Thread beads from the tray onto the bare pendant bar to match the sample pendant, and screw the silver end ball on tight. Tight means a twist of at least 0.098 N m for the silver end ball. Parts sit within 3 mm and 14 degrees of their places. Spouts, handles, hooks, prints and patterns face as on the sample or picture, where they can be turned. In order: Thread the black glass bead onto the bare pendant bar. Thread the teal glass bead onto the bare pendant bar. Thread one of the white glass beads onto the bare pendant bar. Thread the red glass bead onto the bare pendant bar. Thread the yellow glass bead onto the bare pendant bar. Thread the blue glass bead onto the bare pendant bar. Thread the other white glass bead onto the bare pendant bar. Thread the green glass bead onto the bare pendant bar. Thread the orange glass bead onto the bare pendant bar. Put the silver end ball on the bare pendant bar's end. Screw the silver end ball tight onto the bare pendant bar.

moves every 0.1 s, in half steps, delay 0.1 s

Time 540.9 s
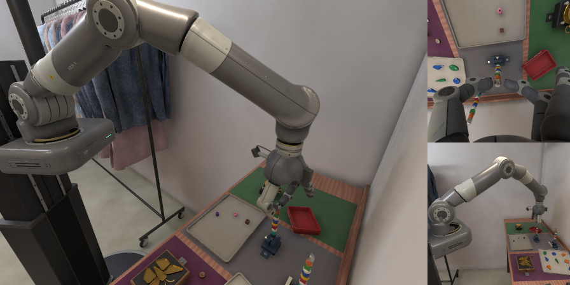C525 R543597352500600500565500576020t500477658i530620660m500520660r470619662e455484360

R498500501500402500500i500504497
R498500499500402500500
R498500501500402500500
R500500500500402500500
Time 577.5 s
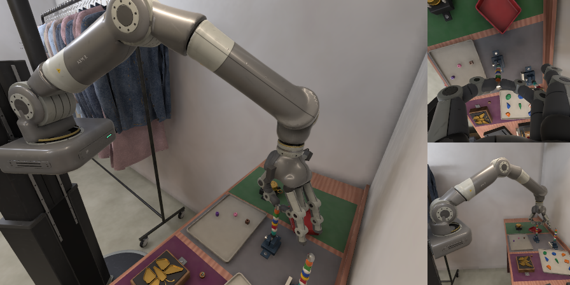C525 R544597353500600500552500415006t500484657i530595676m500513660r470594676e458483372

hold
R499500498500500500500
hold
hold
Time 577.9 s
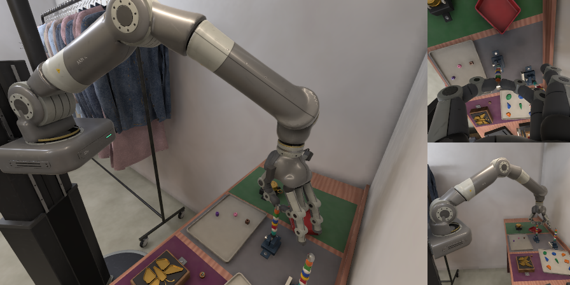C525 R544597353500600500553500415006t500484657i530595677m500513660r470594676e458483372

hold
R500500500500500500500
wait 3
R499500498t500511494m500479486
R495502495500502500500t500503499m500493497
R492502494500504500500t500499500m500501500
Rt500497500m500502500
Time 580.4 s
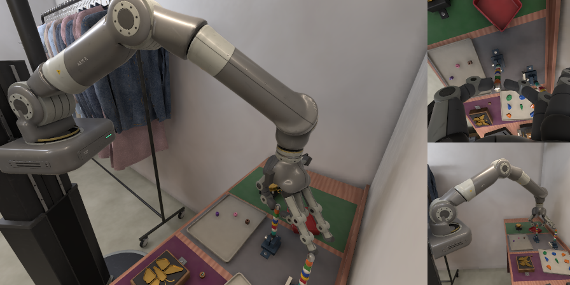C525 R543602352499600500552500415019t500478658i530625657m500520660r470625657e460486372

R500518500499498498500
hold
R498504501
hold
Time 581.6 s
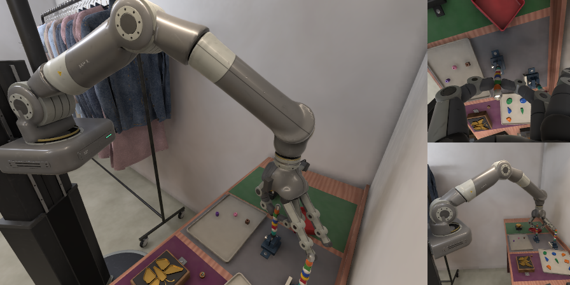C525 R543605352500600500553500415011t500480658i530625657m500513660r470625657e460487372

Rt500504498i500492507r500493506
Ri500494505r500492506
Ri500496503m500496498r500492506
Rr500492506
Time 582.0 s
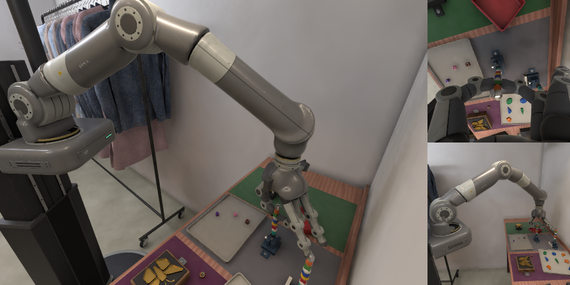C525 R543605352500600500553500415009t500481658i530615665m500514660r470618663e460487372

Ri500497502r500492505
R500498500500498500500r500493504
R500498500500488500500i500498501r500495503
R500498500500478500500i500497502r500494503
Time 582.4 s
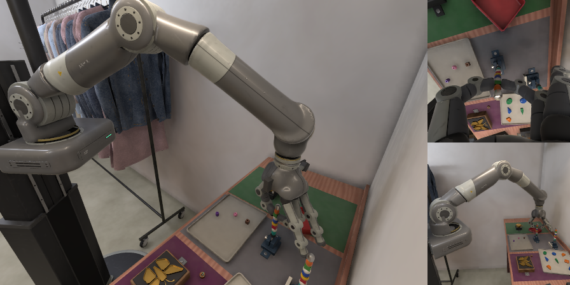C525 R543605352500600500555500416009t500481658i530611668m500514660r470607670e460487371

R500500500500474500500i500497502r500494503
R500500500500474500500i500496502
R500498500501474502500
R500498500501476502500
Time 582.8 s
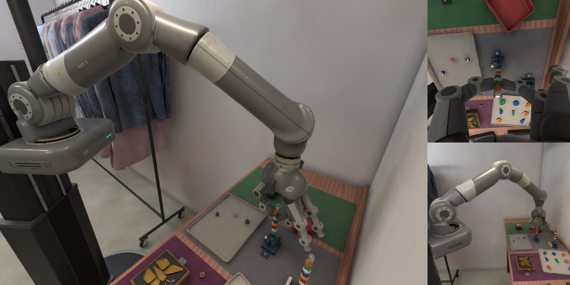C525 R543605352500600499570499429009t500481658i530606671m500513659r470601673e460487370

R499500498502486499500t500503499i500496502
hold
Ri500495502
hold
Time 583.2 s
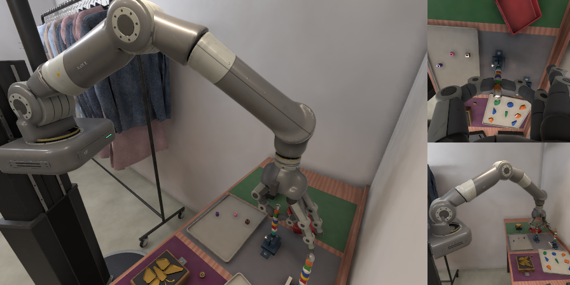C525 R543605352500600500576500435009t500481658i530603672m500513659r470601673e459487369

hold
hold
hold
R499498498
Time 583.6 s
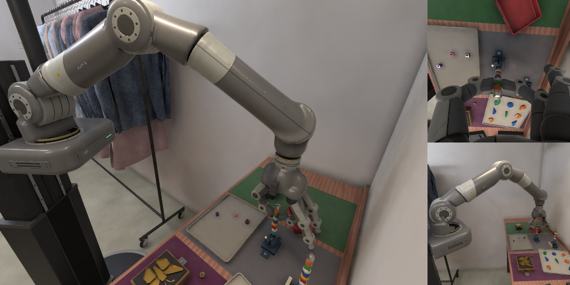C525 R543605352500600500576500435009t500481658i530600673m500513659r470601673e459487369

hold
hold
R499500498500488500500t500504498i500500501r500499501
R499500498500476500500i500498501m500495498r500497501
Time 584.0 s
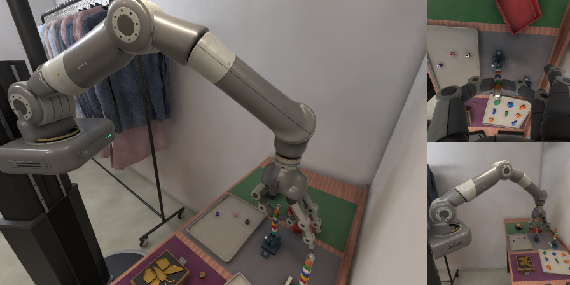C525 R543605352500600500577500436009t500481658i530600673m500513659r470601673e459487369

R499498498500472500500i500496502r500496502
R500498500500474500500i500496502r500496502
R500500500500484500500
hold
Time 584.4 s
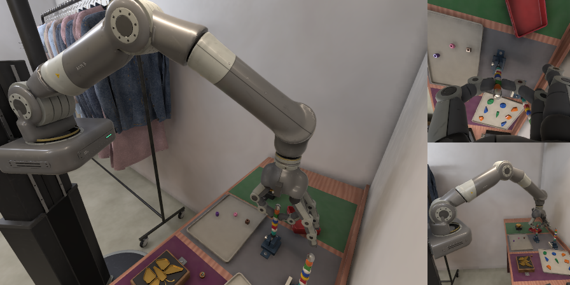C525 R543605352500600500587500451009t500481658i530597675m500513660r470597675e459487368

hold
Rt500503499i500499500m500496498r500499500
Rt500501500m500499500r500499500
Rt500499500i500501500m500501500r500501500
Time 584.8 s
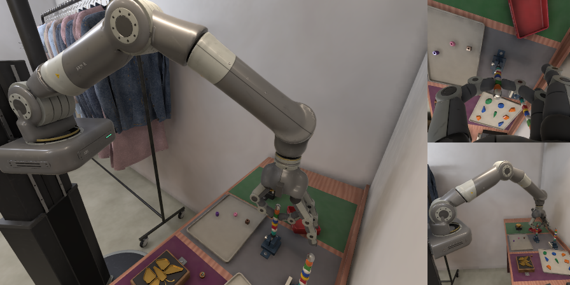C525 R543605352500600500588500452009t500481658i530595676m500513660r470595676e459487368

Rt500498500i500501500m500502500r500501500
Rt500496500m500503500
Rt500495500m500504500
Rt500488500i500514492m500513500r500514492
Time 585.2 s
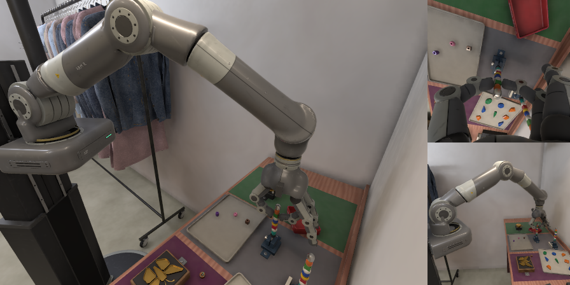C525 R543605352500600500588500453016t500477658i530596676m500517660r470596676e459487368

Rt500489501i500517490m500514500r500518489
Ri500522486r500519488
Rt500497500i500515489r500516489
Rt500499499i500510492
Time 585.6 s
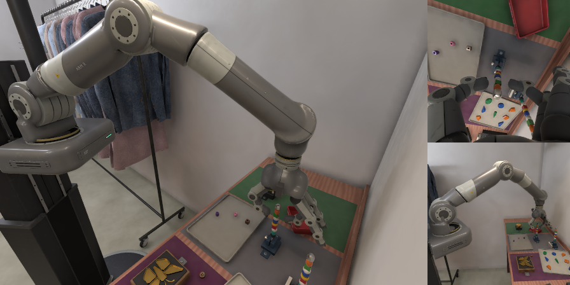C525 R543605352500600500588500453039t500467659i530620661m500530660r470617663e459487367

R500498500i500504496r500507494
R500496500i500503497
R498484501r500502498
R498468501i500503497r500504496
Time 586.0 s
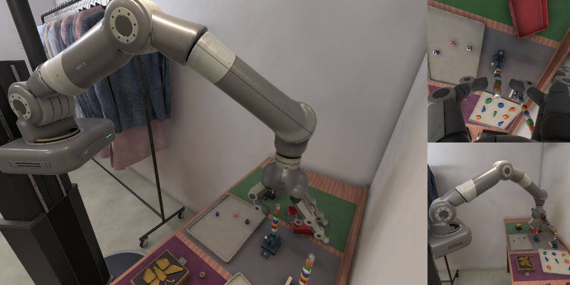C525 R543604352500600500588500453040t500467658i530618663m500530660r470621660e459486368

R492444500i500507494
R485422498
R470414497i500508493r500505496
R454416498i500503497
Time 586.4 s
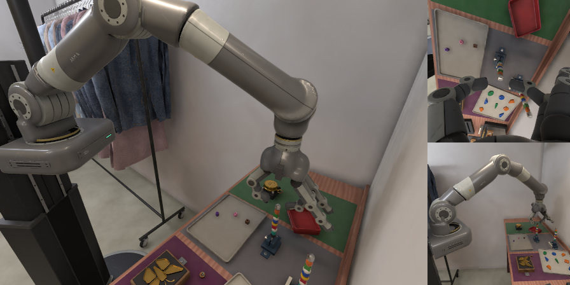C525 R541591352500600500588500453040t500467658i530623659m500531660r470622660e455479368

R435428496r500503497
R420444496
R417464497r500499500
R418478497
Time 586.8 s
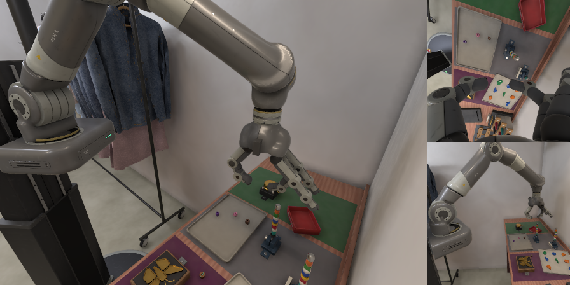C525 R523576351501600500588499453040t500467658i530625657m500531660r470625657e438459370

R437490496
R460496498r500501500
R482500501r500500501
Rr500500501
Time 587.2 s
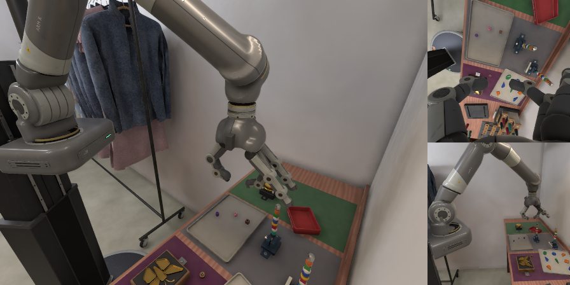C525 R513574350501600500588500453040t500467658i530625657m500531660r470626656e431454371

hold
hold
Rr500501499
hold
